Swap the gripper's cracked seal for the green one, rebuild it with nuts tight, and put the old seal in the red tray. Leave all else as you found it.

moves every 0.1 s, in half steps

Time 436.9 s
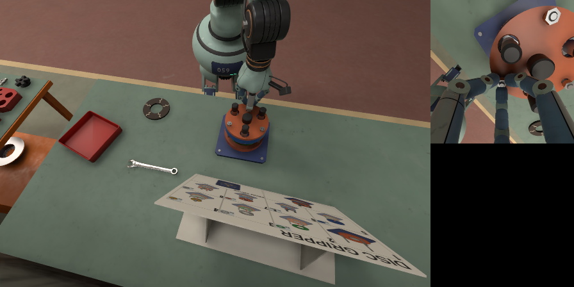C561 R526623347500600499403500477009t500487646i510507646m488506646e515508416

R500500500500604500500
R500500500500604500500
R500500500500606500500
R500500500499604502500
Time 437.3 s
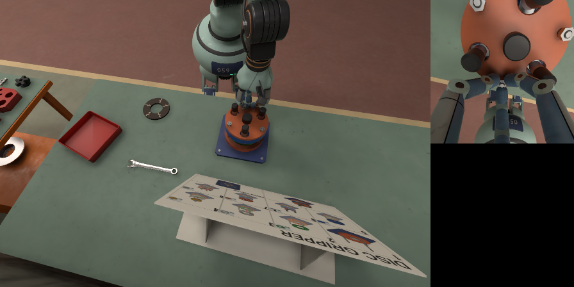C561 R526623347500600499415501552009t500488646i510506646m488506646e515508416

R500500500499604502500
R500500500500598500500t500503499i497498499
R500500500500562500500t500501500i499499500m501499500
Rt500499500i501500500m499501500
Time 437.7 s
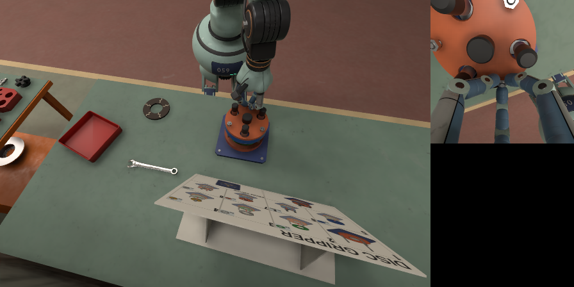C561 R526623347500600499464501593010t500487646i511506646m488507646e515508416

R500500500t500497500i502501500m497501500
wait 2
Ri502501500m499501500
Rt500499500i502501500
Ri502501500
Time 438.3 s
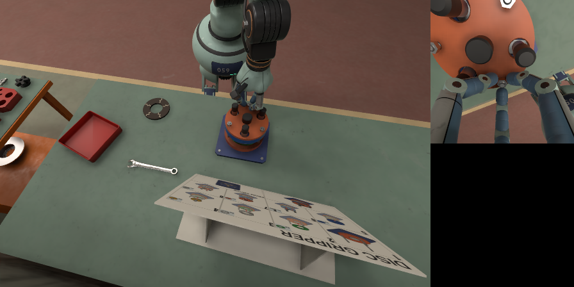C561 R526623347500600499465501594017t500484646i514508646m485508646e515508416

Rt500498500
hold
R500500500500494500500
R500498500500458500500
R500496500500418500500
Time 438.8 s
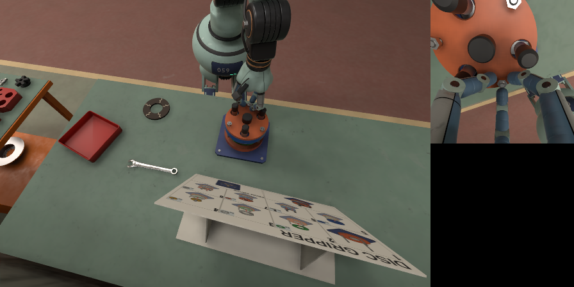C561 R526623347500600499460501591019t500482646i515508646m485508646e515508416

R500496500500398500500
R500500500501396498500t500500501
R498502499501396498500
R498502499500396500500i502500501
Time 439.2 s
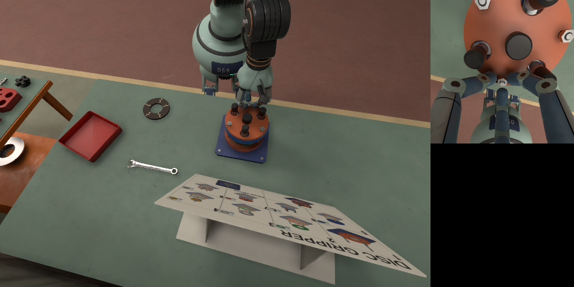C561 R526623347500600499408500540018t500482646i514508646m485508646e515508417

R500500500500396500500
R500498500500394500500
R500500500500396500500
R500500500500396500500
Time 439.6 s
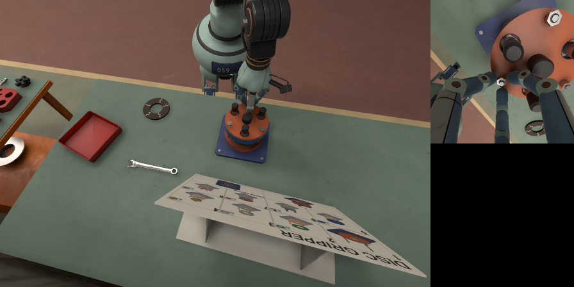C561 R525623347500600499411499454019t500483647i515509647m485508646e515508417

R501500498502396501500
R500500500502398501500
R500500500501396498500
R500500500501394498500
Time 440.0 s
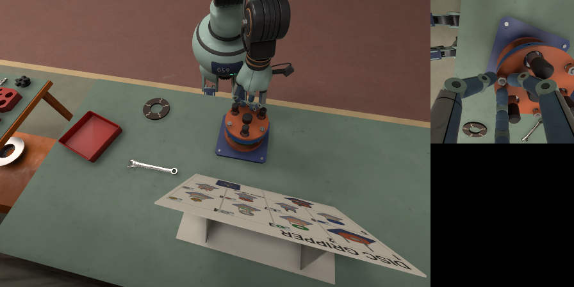C561 R525623347500600499469499405017t500483647i512509646m485508646e515508417

R503502499500396500500i504499500
R503502499500396500500i502500500m499503501
R500502500500396500500
R498500499500396500500i500501500
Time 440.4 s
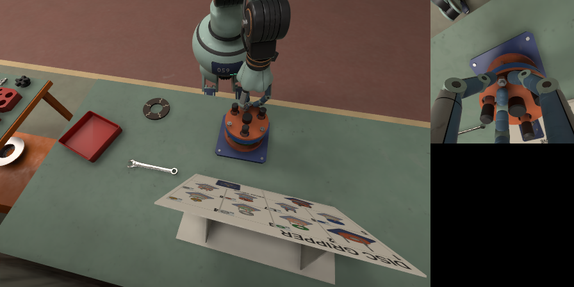C561 R526623347500600499545499411019t500483647i516508646m485509647e515508417

R500500500500394500500
R500500500500396500500m500499500
R500500500500396500500
R500500500500396500500
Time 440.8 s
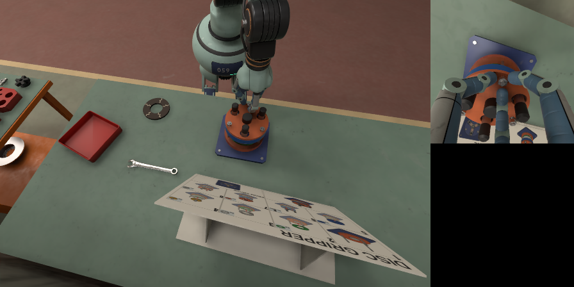C561 R525623347500600499591499459019t500483647i515509646m485509647e515508417

R500500500500394500500
R500500500500396500500
R502500501500396500500m500503500
R503500499499396502500m499504501
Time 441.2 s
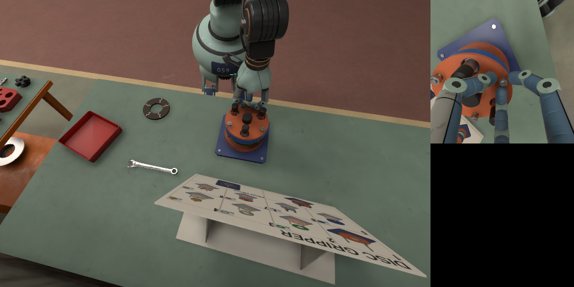C561 R525623347501600499593500536018t500483647i515509646m486507646e515508417

R500500500499396502500
R500500500500396500500m500501500
R500500500500396500500
R500500500500404500500
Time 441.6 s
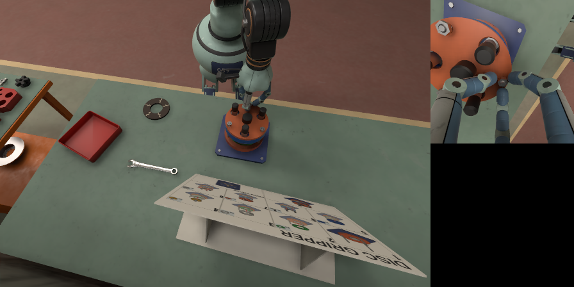C561 R525623347500600499531501595019t500483647i515509646m485509647e515508416

R500502500500438500500
R500504500t500505500i496497500m504497500
hold
Rt500505500i496497500
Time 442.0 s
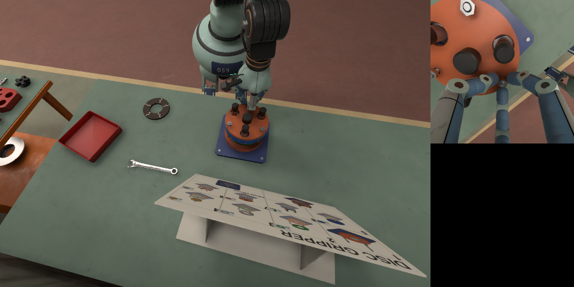C561 R526623347500600499505501600014t500486647i513507647m487508647e515508416

Rt500501500i495498500m499500500
Rt500503498i497499498m504498498
Rt500506497i493497496m508495496
R500502500500506500500t500505498i495497497m507496497
R500500500500544500500t500504498i497498498m505497497
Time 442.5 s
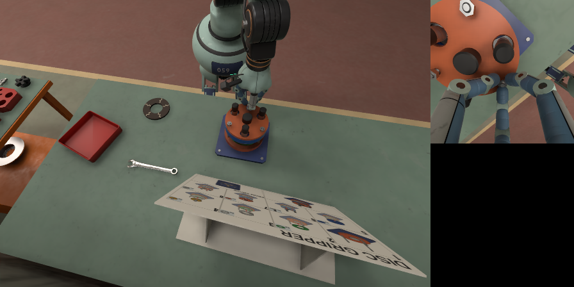C561 R526623347500600499506501600011t500487647i512506646m488507647e515508416

R500500500500584500500
R500500500500600500500i495499498m505496497
R500500500500602500500
R500500500500602500500i493499497
